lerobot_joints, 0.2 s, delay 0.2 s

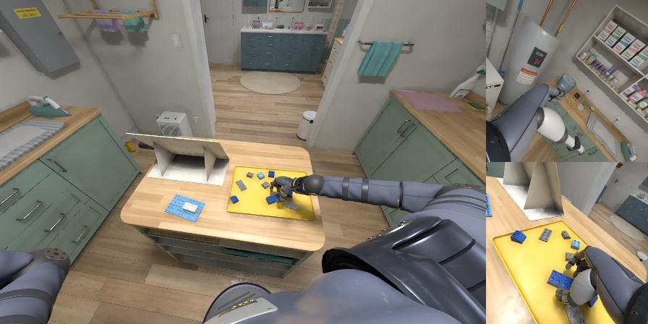R joints 5 73 -43 112 32 -29 62, 428 -316 58, 0 27 -96, 100 -2 0, 29, tips 15 16 124, 15 77 125, 6 43 74, -10 40 66, -21 39 59. L joints 53 16 32 133 -31 -102 64, 413 561 569, 89 35 -29, 38 -93 4, 96, tips 15 12 123, 21 -106 124, 4 -106 125, -13 -107 122, -28 -104 102. Torso joints 864. Base. Head -23 47. Camera 123 -30 705, 63 -26 -74, -38 -92 0
{"right_j1.pos": 5.1, "right_j2.pos": 72.7, "right_j3.pos": -43.1, "right_j4.pos": 112.2, "right_j5.pos": 31.7, "right_j6.pos": -28.7, "right_j7.pos": 62.1, "right_grip.pos": 30, "right_thumb_x.pos": 14.9, "right_thumb_y.pos": 16.2, "right_thumb_z.pos": 123.9, "right_index_x.pos": 14.9, "right_index_y.pos": 77.2, "right_index_z.pos": 125.2, "right_middle_x.pos": 6.3, "right_middle_y.pos": 43.4, "right_middle_z.pos": 73.9, "right_ring_x.pos": -9.6, "right_ring_y.pos": 40.2, "right_ring_z.pos": 66.1, "right_little_x.pos": -21.4, "right_little_y.pos": 39.3, "right_little_z.pos": 59.4, "left_j1.pos": 52.7, "left_j2.pos": 16.4, "left_j3.pos": 31.6, "left_j4.pos": 132.9, "left_j5.pos": -31.2, "left_j6.pos": -102.2, "left_j7.pos": 64.5, "left_grip.pos": 100, "left_thumb_x.pos": 15.0, "left_thumb_y.pos": 12.0, "left_thumb_z.pos": 123.1, "left_index_x.pos": 21.1, "left_index_y.pos": -105.7, "left_index_z.pos": 124.2, "left_middle_x.pos": 4.0, "left_middle_y.pos": -106.2, "left_middle_z.pos": 125.3, "left_ring_x.pos": -12.5, "left_ring_y.pos": -106.9, "left_ring_z.pos": 121.5, "left_little_x.pos": -28.1, "left_little_y.pos": -104.4, "left_little_z.pos": 102.2, "t1.pos": 864.4, "forward.pos": 0.0, "left.pos": 0.0, "turn_left.pos": 0.0, "pan.pos": -22.6, "tilt.pos": 47.4}

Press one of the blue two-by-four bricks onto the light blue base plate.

{"right_j1.pos": 4.8, "right_j2.pos": 69.0, "right_j3.pos": -43.9, "right_j4.pos": 107.7, "right_j5.pos": 29.7, "right_j6.pos": -26.9, "right_j7.pos": 60.6, "right_grip.pos": 31, "right_thumb_x.pos": 15.6, "right_thumb_y.pos": 16.2, "right_thumb_z.pos": 123.9, "right_index_x.pos": 14.8, "right_index_y.pos": 77.7, "right_index_z.pos": 125.2, "right_middle_x.pos": 6.3, "right_middle_y.pos": 43.5, "right_middle_z.pos": 73.7, "right_ring_x.pos": -9.6, "right_ring_y.pos": 40.2, "right_ring_z.pos": 66.2, "right_little_x.pos": -21.3, "right_little_y.pos": 39.5, "right_little_z.pos": 59.8, "left_j1.pos": 52.6, "left_j2.pos": 16.4, "left_j3.pos": 31.6, "left_j4.pos": 132.9, "left_j5.pos": -31.2, "left_j6.pos": -102.2, "left_j7.pos": 64.5, "left_grip.pos": 100, "left_thumb_x.pos": 15.0, "left_thumb_y.pos": 12.0, "left_thumb_z.pos": 123.1, "left_index_x.pos": 21.1, "left_index_y.pos": -105.7, "left_index_z.pos": 124.2, "left_middle_x.pos": 4.0, "left_middle_y.pos": -106.2, "left_middle_z.pos": 125.3, "left_ring_x.pos": -12.5, "left_ring_y.pos": -106.9, "left_ring_z.pos": 121.5, "left_little_x.pos": -28.1, "left_little_y.pos": -104.4, "left_little_z.pos": 102.2, "t1.pos": 864.4, "forward.pos": 0.0, "left.pos": 0.0, "turn_left.pos": 0.0, "pan.pos": -22.6, "tilt.pos": 47.4}
